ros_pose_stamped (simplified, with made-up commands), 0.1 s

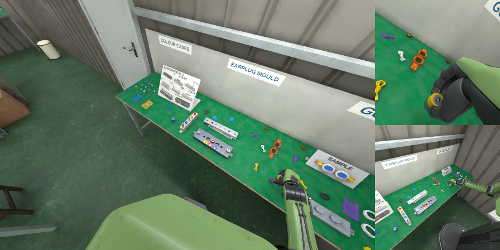R 473 -386 91, 17 -8 -98, 90 -39 19, 20, tips 14 30 124, 24 64 125, 6 66 125, -10 41 58. Base. Camera 117 28 832, 54 23 -81, 39 -92 0
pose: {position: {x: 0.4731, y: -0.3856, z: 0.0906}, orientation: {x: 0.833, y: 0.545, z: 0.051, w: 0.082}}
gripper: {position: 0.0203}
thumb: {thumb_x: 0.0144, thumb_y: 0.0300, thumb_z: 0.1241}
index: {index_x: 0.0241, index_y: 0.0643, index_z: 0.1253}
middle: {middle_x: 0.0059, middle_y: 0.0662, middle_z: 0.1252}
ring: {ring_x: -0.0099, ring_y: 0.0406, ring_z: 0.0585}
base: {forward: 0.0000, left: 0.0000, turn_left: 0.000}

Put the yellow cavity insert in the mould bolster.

pose: {position: {x: 0.4762, y: -0.3757, z: 0.1157}, orientation: {x: 0.796, y: 0.586, z: 0.087, w: 0.122}}
gripper: {position: 0.0053}
thumb: {thumb_x: 0.0164, thumb_y: 0.0463, thumb_z: 0.1191}
index: {index_x: 0.0227, index_y: 0.0565, index_z: 0.1231}
middle: {middle_x: 0.0058, middle_y: 0.0590, middle_z: 0.1227}
ring: {ring_x: -0.0099, ring_y: 0.0416, ring_z: 0.0568}
base: {forward: 0.0001, left: 0.0000, turn_left: 0.000}
